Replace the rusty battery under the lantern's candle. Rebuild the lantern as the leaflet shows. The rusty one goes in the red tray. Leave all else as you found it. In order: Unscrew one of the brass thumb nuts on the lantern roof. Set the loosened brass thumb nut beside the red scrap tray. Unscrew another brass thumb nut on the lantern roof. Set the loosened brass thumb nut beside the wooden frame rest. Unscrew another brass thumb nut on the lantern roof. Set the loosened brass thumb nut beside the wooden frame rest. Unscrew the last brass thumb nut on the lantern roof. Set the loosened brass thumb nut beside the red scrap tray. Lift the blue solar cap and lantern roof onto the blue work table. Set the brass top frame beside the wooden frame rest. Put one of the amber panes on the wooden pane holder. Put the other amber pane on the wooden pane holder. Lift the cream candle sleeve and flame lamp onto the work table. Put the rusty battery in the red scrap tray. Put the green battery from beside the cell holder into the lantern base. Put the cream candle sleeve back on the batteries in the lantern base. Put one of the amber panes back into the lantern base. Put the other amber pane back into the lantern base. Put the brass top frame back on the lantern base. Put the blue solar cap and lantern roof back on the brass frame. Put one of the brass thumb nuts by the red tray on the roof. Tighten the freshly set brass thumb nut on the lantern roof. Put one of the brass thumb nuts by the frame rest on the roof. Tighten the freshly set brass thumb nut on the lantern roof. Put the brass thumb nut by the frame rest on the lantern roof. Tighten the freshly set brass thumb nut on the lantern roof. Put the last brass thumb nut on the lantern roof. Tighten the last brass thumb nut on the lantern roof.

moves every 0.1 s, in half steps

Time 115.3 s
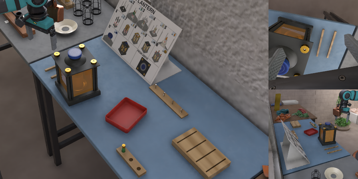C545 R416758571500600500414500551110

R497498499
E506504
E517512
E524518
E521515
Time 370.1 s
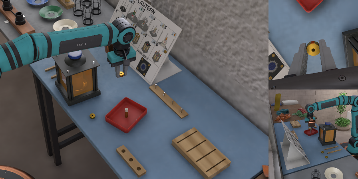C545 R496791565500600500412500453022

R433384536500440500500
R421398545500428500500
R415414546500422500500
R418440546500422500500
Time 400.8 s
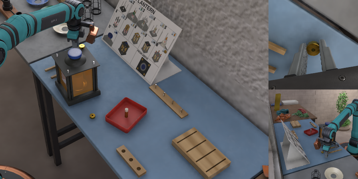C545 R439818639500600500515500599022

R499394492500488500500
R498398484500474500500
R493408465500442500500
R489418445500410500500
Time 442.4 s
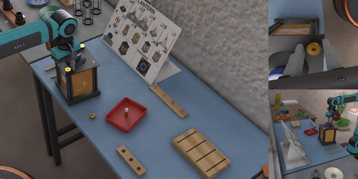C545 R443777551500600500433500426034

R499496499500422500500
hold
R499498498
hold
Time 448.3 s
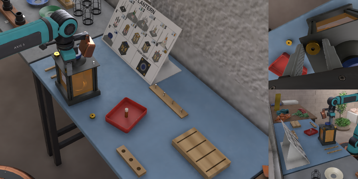C545 R443777551500600500450500587034

R499498497500358500500
R499498499501358501500
R499498498501360502500
R499498498500360500500
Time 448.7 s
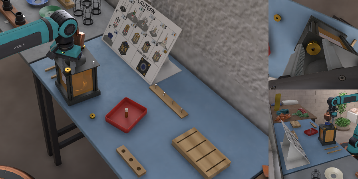C545 R443777551500600500403500523034

R500498498500360500500
R498498498500358500500
R498498500500358500500
R498498499500358500500
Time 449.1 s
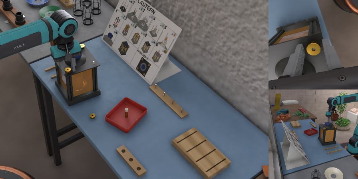C545 R443777551500600500417500445034

R498498499500372500500
R499498499500412500500
hold
hold
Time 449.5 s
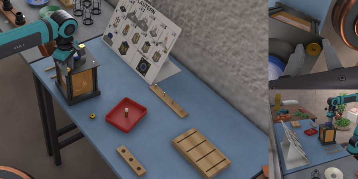C545 R443777551500600500461500408034

hold
hold
R499498498500500500466
hold
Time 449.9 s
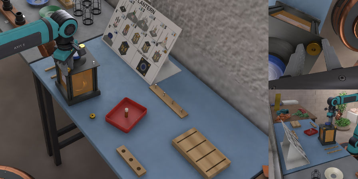C545 R443777551500600500462500408023

hold
hold
R499498498500502500500
R499498498500534500500
R499498498500578500500
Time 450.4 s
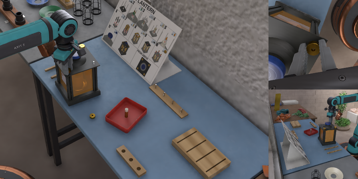C545 R443777551500600500458500409022

R499498498500616500500
R499498498500634500500
R499498499500640500500
R500498500500640500500
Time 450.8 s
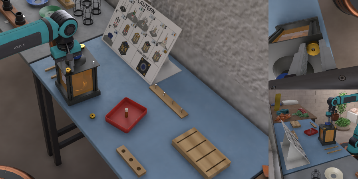C545 R443777550500600500409500458022

R500498500500642500500
R500498500500642500500
R500498500500642500500
R500498500500640500500
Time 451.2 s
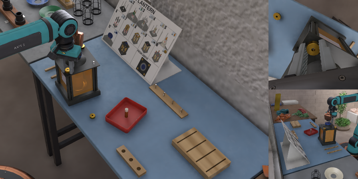C545 R443777550500600500407500537022

R500498500500640500500
R500498500502642499500
R500498500501642499500
R500498500501642498500
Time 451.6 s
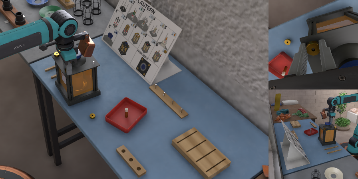C545 R443777551500600500463500593022

R501498498501642498500
R500498498500642500500
R502498498500642500500
R501498498500642500500
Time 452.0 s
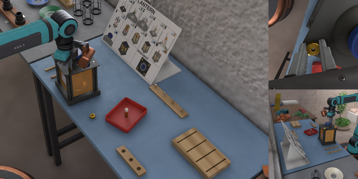C545 R443777551500600500543500590022

R501498497500640500500
R500498497500640500500
R501498498500642500500
R501498498500642500500
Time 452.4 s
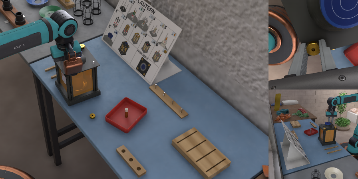C545 R443777551500600500595500531022

R501498498500642500500
R500498498500612500500
R500498498500570500500
hold
